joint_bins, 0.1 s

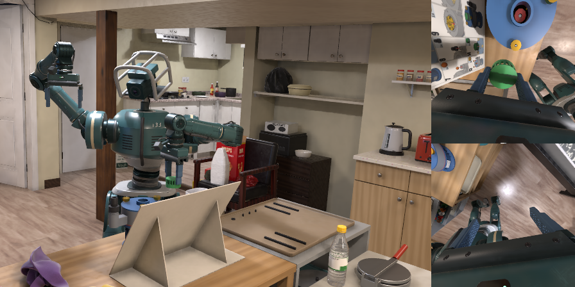R joints -1 134 40 98 -36 111 -144, 296 -292 467, 0 0 -100, 0 -100 0, 110. L joints 99 31 -83 85 -83 103 1, 503 145 234, 0 0 -100, -81 -58 0, 53. Torso joints 412. Base. Camera 2033 154 652, -98 9 -18, 8 100 5

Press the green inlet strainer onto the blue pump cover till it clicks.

128 128 128 128 128 128 128 255 129 112 127 109 127 128 125 99 128 128 128 128
